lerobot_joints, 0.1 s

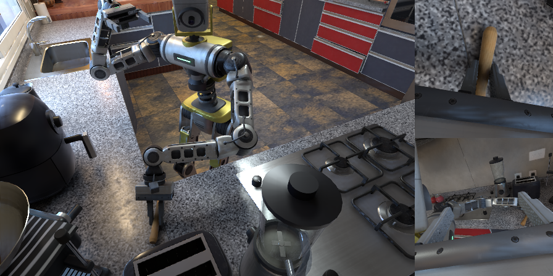R joints 66 34 3 136 -71 78 25, 254 -89 471, 19 97 -11, 98 -20 -6, 110. L joints 55 37 -61 85 -152 86 79, 583 286 16, 45 35 -82, 62 -79 0, 20. Torso joints 459. Camera 788 689 704, -58 -50 -65, -63 78 -3
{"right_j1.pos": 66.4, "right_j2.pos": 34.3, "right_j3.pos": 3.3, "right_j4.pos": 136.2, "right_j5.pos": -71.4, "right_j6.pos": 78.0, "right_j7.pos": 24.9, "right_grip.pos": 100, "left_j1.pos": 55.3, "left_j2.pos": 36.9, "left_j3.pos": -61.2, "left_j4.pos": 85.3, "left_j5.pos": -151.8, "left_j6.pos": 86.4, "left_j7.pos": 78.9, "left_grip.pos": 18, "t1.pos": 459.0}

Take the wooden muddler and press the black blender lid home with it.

{"right_j1.pos": 66.5, "right_j2.pos": 34.3, "right_j3.pos": 3.3, "right_j4.pos": 136.2, "right_j5.pos": -71.3, "right_j6.pos": 78.0, "right_j7.pos": 25.0, "right_grip.pos": 100, "left_j1.pos": 56.7, "left_j2.pos": 37.4, "left_j3.pos": -60.5, "left_j4.pos": 86.6, "left_j5.pos": -150.7, "left_j6.pos": 88.4, "left_j7.pos": 78.2, "left_grip.pos": 0, "t1.pos": 459.0}
